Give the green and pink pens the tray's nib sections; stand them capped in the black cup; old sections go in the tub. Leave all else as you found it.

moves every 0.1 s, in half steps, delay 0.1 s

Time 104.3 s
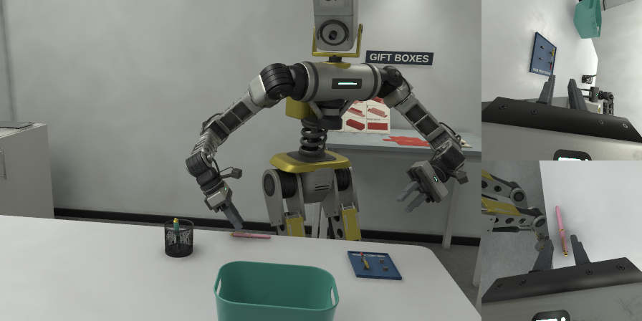C513 R505621540557582496493500400034e481565613 L613592520427551455439421510026e682567611

R508520500
R506514500
R504510499
R501508499
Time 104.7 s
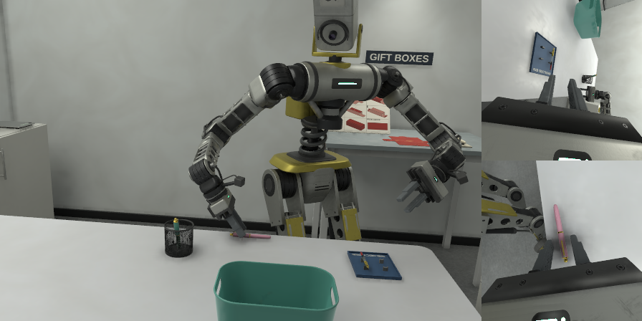C513 R507625540557582496492500400034e482566613 L613592520427551455439421510026e682567611

hold
hold
hold
R501500501500500500466
hold
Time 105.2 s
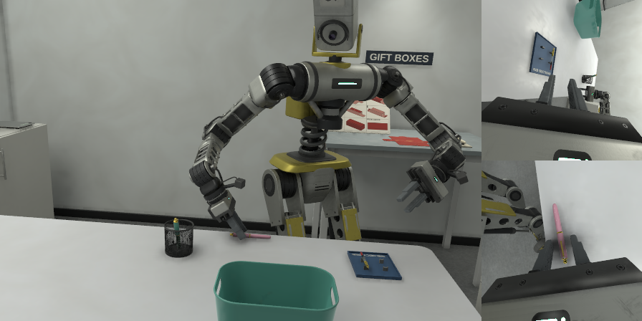C513 R507626540557582496492500400034e482566612 L613592520427551455439421510026e682567611

R500500500
hold
hold
hold
R501490499 L499502499499502499500
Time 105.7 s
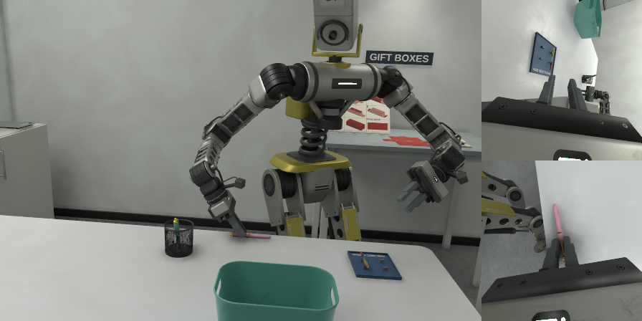C513 R507626540557582496492500400011e482566612 L613592520427551455439421510026e682567611

R504480499 L494502497496504499500
R518472493500496497500 L492504497496504499500
R540468486501492493500 L493504499496502499500
R569470473503486489500e500522460 L496502499
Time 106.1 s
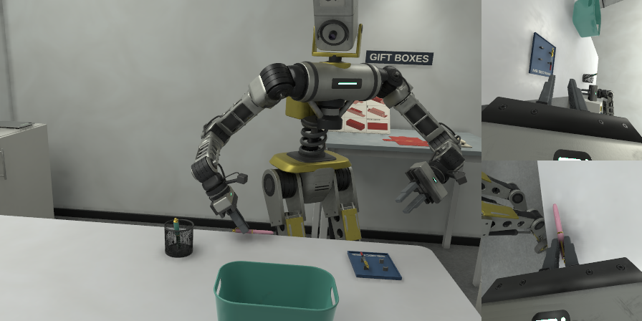C513 R510621538558581497494500400011e482566612 L612593519426550455439422513026e681568610

R593478466504482484500e507534442
R606482462504480482500e510538428
R609484462504480482500e514538421
R610484460504480482500e524540417
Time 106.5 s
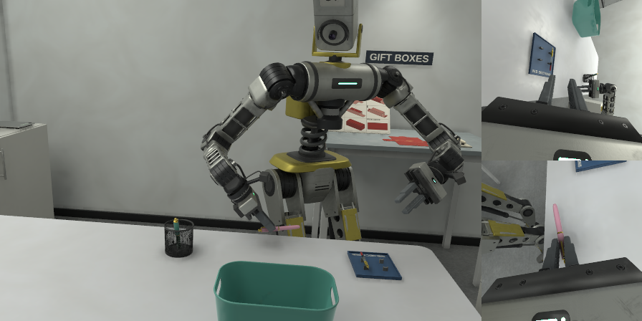C513 R533616530568573509510503401011e483574596 L611593519426550455439422514026e681568610

R609482459504478482500e534538412
R609482459506478480500
R609482459506478480500
R607482457504478479500
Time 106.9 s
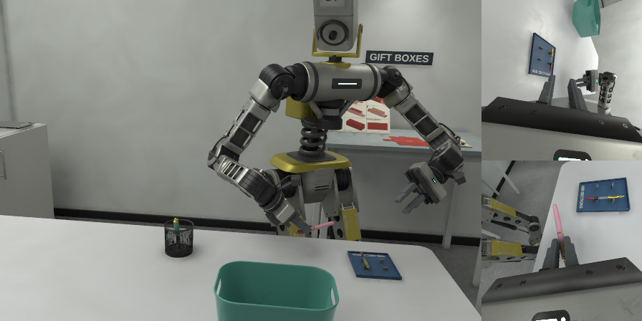C513 R554613522574564522525505403011e489580581 L612593519426550455438422514026e681568610

R607482457504478479500e573522412
R606482456504478479500e585516412
R606480456504476479500e589504414
R595480462503478480500e582494424
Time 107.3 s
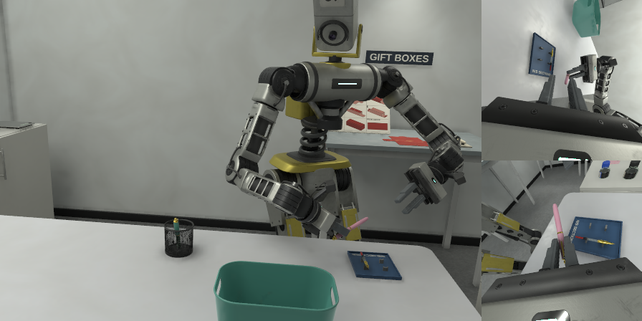C513 R577609513578551538542503409011e504584562 L612593519426550455438422514026e681568610

R582482472501482484500e572490439
R559484486501490490500
R537484497501496496500
R520488503
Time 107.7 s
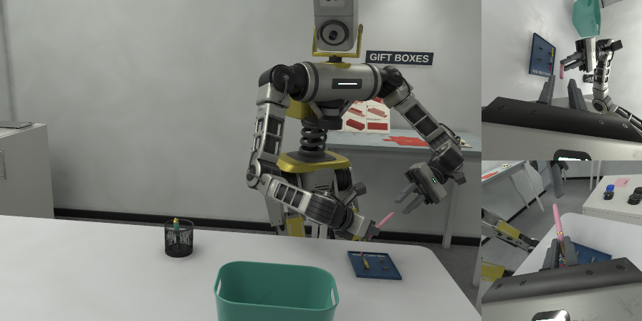C513 R593605508577542548552500415011e520583548 L612593519426550455438422514026e681568610

R511494506
R506498503
hold
hold
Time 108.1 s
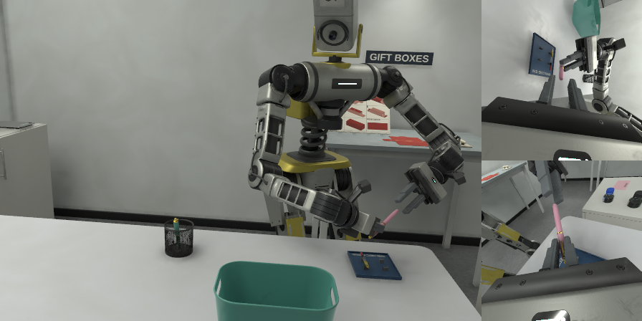C513 R595604509577542548552500415011e521583548 L612593519426550455439422514026e681568610

hold
R504496504
R510492510
R520486514
R527480518
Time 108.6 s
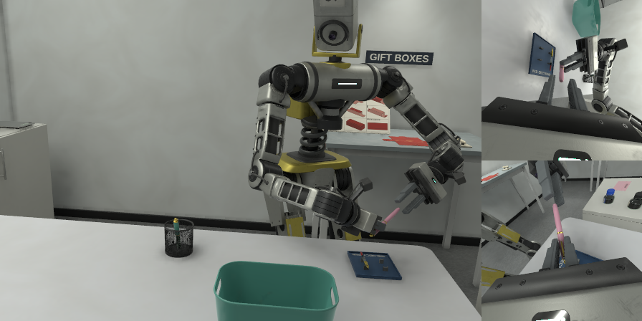C513 R597602511577542548552500415011e522583549 L612593519426550455439422514026e681568610

R530478518501500499500
R528482517
R520488511
R510492507
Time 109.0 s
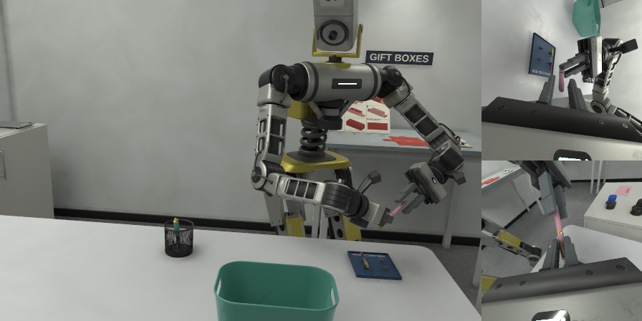C513 R603599514577542548552501415011e524584550 L612593519426550455439422514026e681568610

hold
R501498501
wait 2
L500500500500500500474
hold
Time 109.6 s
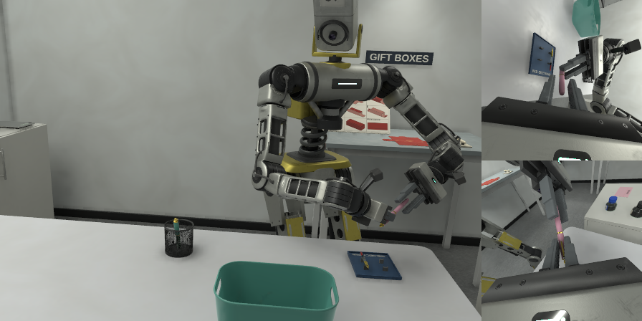C513 R603598515577541548552500415011e524584550 L612593519426550455439422514026e681568610

hold
hold
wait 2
R494504497
R489508492
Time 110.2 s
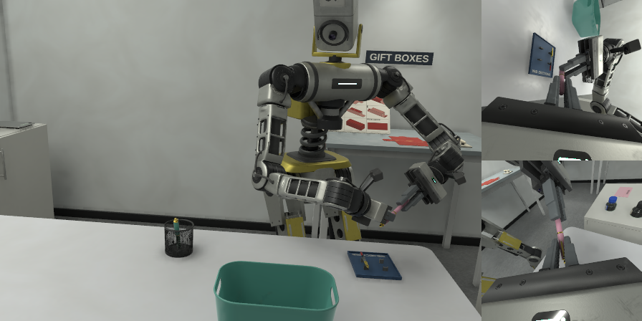C513 R603598515578541548552500415011e524584550 L611593519426550455439422514010e681568610

R477514486
R472518483
R466522480e493496496 L500500500
R460528477499500501500
